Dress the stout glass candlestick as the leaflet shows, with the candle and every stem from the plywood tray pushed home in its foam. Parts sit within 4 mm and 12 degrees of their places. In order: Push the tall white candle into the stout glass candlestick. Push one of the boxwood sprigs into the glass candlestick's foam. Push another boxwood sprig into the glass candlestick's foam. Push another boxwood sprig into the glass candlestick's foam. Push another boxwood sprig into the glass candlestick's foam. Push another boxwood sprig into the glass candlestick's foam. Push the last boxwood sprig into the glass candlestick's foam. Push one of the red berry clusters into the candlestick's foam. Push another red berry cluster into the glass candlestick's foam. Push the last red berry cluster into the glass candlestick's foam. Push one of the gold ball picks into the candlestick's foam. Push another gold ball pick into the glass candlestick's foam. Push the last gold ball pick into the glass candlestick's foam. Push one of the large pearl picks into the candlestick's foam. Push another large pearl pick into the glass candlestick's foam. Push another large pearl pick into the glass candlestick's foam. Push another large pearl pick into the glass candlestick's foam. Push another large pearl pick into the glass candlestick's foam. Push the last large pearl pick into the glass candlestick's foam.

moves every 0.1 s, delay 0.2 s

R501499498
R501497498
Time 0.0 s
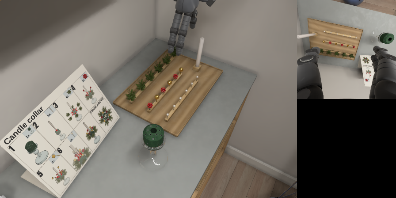C546 R535624444501600500454501411152t500408677i515590678m485590678e640517475

R501493499e498497500
R500488499e498492500
R500483498e497487501
R501480497e497483501
R501475498e498480500
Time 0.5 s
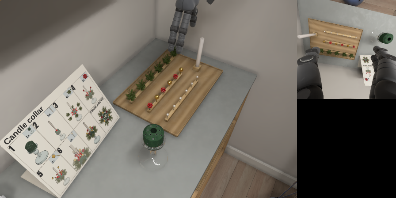C546 R535621444501600500454500411152t500408677i515590678m485590678e640515475

R501473499e499479499
R501474499e498480499
R500476498e497481500
R500478498e497482500
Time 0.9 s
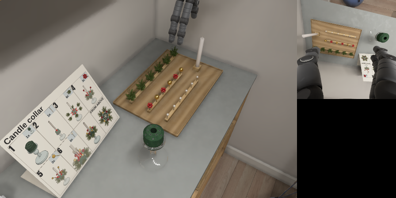C546 R535612444501600500454500411152t500408677i515590678m485590678e640506475

R500480498e497483500
R501480498e497483501
R501477498e498481501
R501477498e498481501
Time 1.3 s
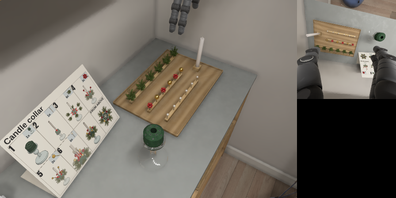C546 R535602444501600500454500411152t500408677i515590678m485590678e640497474

R501477498e498481500
R501479498e497482500
R500478498e497482500
R500479498e497483501
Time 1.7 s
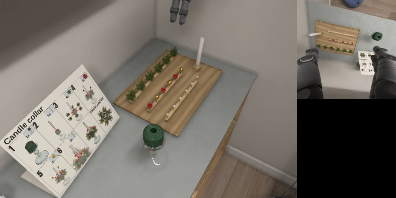C546 R535593444501600500454500411152t500408677i515590678m485590678e640488475

R501478499e498482501
R501479499e498482501
R501477498e498481500
R501478498e497482500
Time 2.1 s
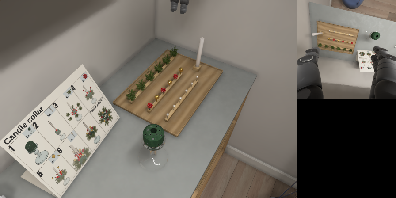C546 R535584444501600500454500411152t500408677i515590678m485590678e640479475

R501479498e497483501
R500479498e497482500
R500478498e497481500
R501480498e497482501
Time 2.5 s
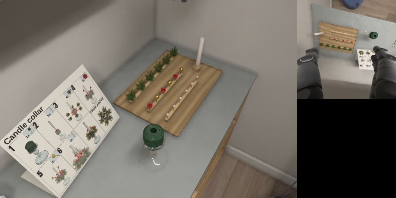C546 R535576444501600500454500411152t500408677i515590678m485590678e640470475

R501483498e496484502
R501488498e496490502
hold
R501498498
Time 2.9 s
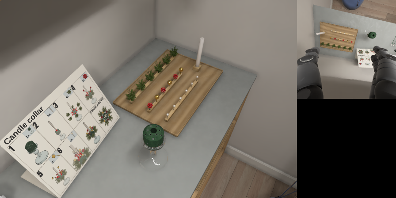C546 R535568444501600500454501411152t500408677i515590678m485590678e640462475

hold
hold
hold
B500501500
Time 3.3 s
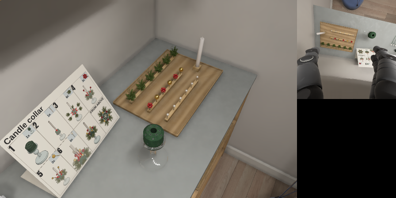C546 R535567444501600500454500411152t500408677i515590678m485590678e640460475

B501505500
B502512500
B502520499
B503528499
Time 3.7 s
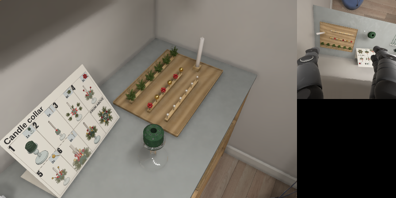C546 R534566443500600500454500411152t500408677i515590678m485590678e639460474

B505536499
B506543498
B506549498
B507555498
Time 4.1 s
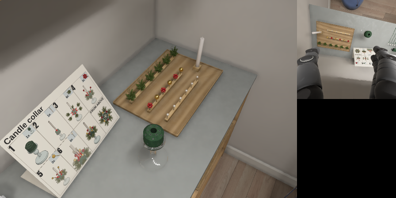C546 R527566432501600500454500411152t500408677i515590678m485590678e632460464

B508559498
B508564498
B508567498
B509570498
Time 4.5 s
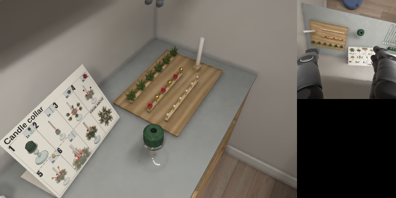C546 R514566414501600500453500412152t500408677i515590678m485590678e621460446

B509571498
B509572498
B509571498
B509571498
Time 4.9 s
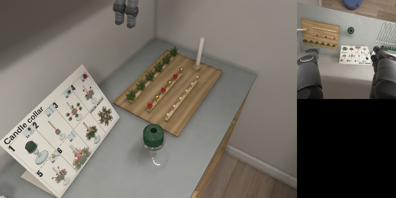C546 R497567390501600500452501412152t500408677i515590678m485590678e605460422

B509569498
B509565498
B508561498
B507556498
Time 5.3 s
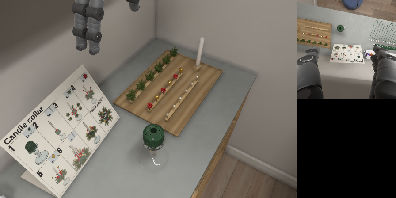C546 R481566366501600500452501412152t500408677i515590678m485590678e588460398

B507551498
B506545499
B505538499
B504530499
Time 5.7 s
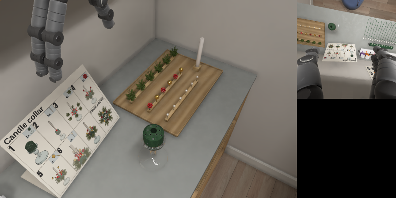C546 R468566348501600500451501413152t500408677i515590678m485590678e575460379

B503523499
B501515500
B501507500
hold
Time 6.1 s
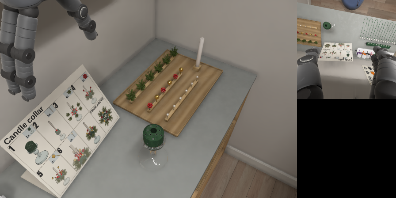C546 R461567339501600500451501413152t500408677i515590678m485590678e568460368

hold
hold
hold
hold
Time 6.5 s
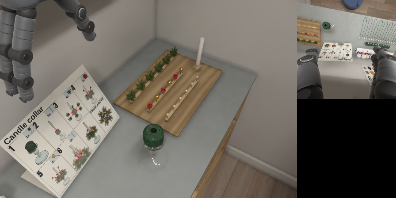C546 R460567339501600500451500413152t500408677i515590678m485590678e566460366

hold
hold
hold
R505501506t500502500i500498500m500498500
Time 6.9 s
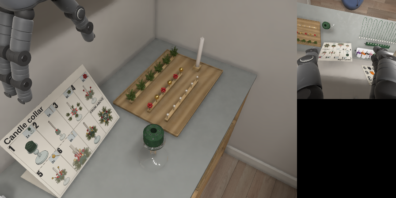C546 R460566338501600500451501413152t500408677i515590678m485590678e566460366

R510505514t500511500i500489500m500489500
R516513523500502502500t500512500i500488500m500488500
R520522530501504503500t500511499i500489499m500489499e522515530
R525529538501505503500t500508499i500490499m500490499e527519535
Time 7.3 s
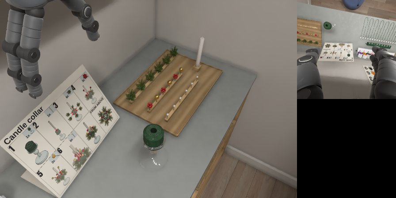C546 R463568342500600500451500413146t500415677i515583679m485583679e568461368

R528533542501506504500t500506500i500489500m500489500e532523538
R529535543501508505500t500506500i500488500m500488500e536526539
R529535542501509506500t500506500i500488500m500488500e537527537
R528534542502510506500t500507500i500488500m500488500e537527534
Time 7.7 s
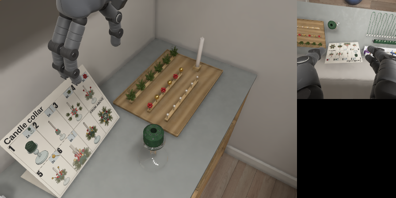C546 R474582360495600502444499417122t500425677i515570678m485570678e580468383

R528533541503511506500t500508500i500488500m500488500e536528532
R528533541503512506500t500508500i500488500m500488500e536528529
R528533541504513506500t500509500i500488500m500488500e536532528
R528533540504513505500t500509500i500488500m500488500e535544530
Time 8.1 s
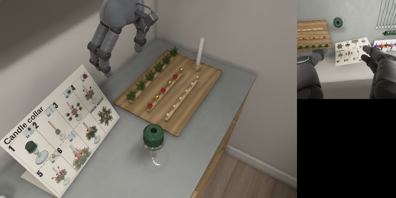C546 R486597378487599506432495427100t500434677i515556678m485556678e597479397

R528532540505514505500t500510500i500488500m500488500e535555532
R528532541506515505500t500510500i500488500m500488500e534548526
R528532540507515505500t500510500i500490500m500490500e529534517
R527531539507516504500t500511500i500495500m500495500e523525511
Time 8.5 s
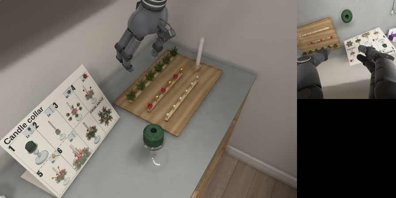C546 R498612397482597515419494442075t500445677i515542678m485542678e613496409

R527530538508516503500t500512500i500496500m500496500e519522509
R526529538508516503500t500512500e515520507
R526530538509516503500t500502500i500496500m500496500e511519506
R527531539510516502500t500510498i500490498m500490498e505518505
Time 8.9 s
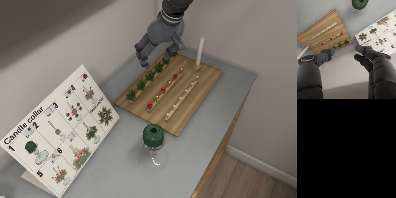C546 R510626415482594529408494461054t500458677i515535678m485535678e623508414

R527530539510516501500t500502500i500499500m500499500e499517504
R526529539511516501500t500511498i500495499m500495499e497517504
R526529539512515500500t500500501i500505501m500505501e491516503
R526529539512514499500e487516502
